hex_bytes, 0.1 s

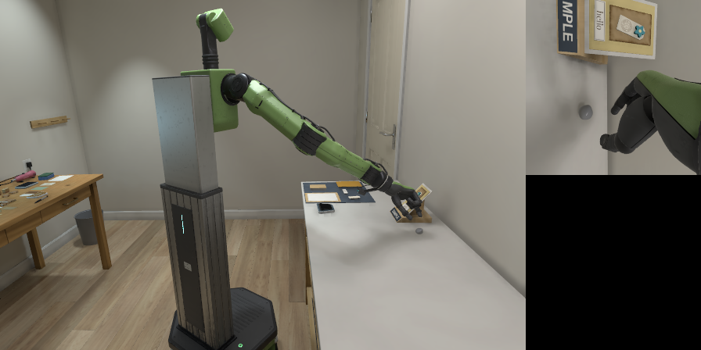R 529 489 1112, 33 70 -63, 88 2 48, 22, tips 15 21 124, 15 73 125, 6 44 74, -10 40 66. Base. Camera 561, -1 27 96, 100 4 0

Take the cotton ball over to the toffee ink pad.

7E083F8257CE7EA80CC49800800800800800800800800800800800800800800800
